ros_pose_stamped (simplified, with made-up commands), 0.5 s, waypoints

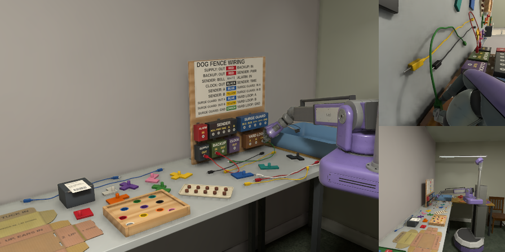R 704 -476 61, 67 -29 -68, 19 96 -22, 0, tips 15 41 122, 16 64 122, 7 33 71, -8 29 64, -17 31 57. Base. Camera -271 1321 626, 64 -73 -22, -75 -66 -3
pose: {position: {x: 0.7041, y: -0.4756, z: 0.0610}, orientation: {x: 0.048, y: 0.915, z: -0.139, w: 0.375}}
gripper: {position: 0.0000}
thumb: {thumb_x: 0.0148, thumb_y: 0.0413, thumb_z: 0.1218}
index: {index_x: 0.0156, index_y: 0.0635, index_z: 0.1224}
middle: {middle_x: 0.0069, middle_y: 0.0330, middle_z: 0.0709}
ring: {ring_x: -0.0077, ring_y: 0.0292, ring_z: 0.0645}
little: {little_x: -0.0172, little_y: 0.0307, little_z: 0.0572}
base: {forward: 0.0000, left: 0.0000, turn_left: 0.000}

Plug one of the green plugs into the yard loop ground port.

pose: {position: {x: 0.7153, y: -0.4813, z: 0.0604}, orientation: {x: 0.021, y: 0.917, z: -0.130, w: 0.377}}
gripper: {position: 0.0002}
thumb: {thumb_x: 0.0198, thumb_y: 0.0710, thumb_z: 0.1045}
index: {index_x: 0.0212, index_y: 0.0325, index_z: 0.1105}
middle: {middle_x: 0.0069, middle_y: 0.0329, middle_z: 0.0705}
ring: {ring_x: -0.0086, ring_y: 0.0291, ring_z: 0.0623}
little: {little_x: -0.0163, little_y: 0.0307, little_z: 0.0573}
